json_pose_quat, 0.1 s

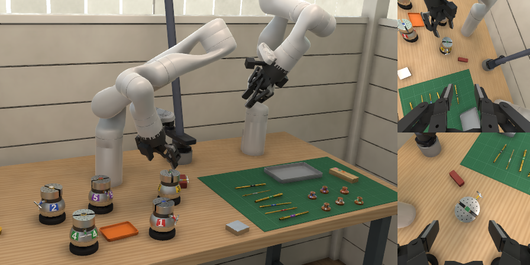R 292 -263 152, -23 47 -85, 92 38 -4, 85. L 384 -9 353, -49 -29 -82, -84 39 37, 40. Camera 1543 -1055 747, -76 56 -32, 58 81 6
{"right": {"position": [0.292, -0.263, 0.152], "rotation": [0.235, -0.541, -0.796, -0.133], "gripper": 0.085}, "left": {"position": [0.384, -0.009, 0.353], "rotation": [0.301, 0.553, -0.777, -0.024], "gripper": 0.040}}

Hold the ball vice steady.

{"right": {"position": [0.291, -0.263, 0.142], "rotation": [0.207, -0.591, -0.763, -0.156]}, "left": {"position": [0.382, -0.031, 0.303], "rotation": [0.367, 0.576, -0.726, -0.084]}}
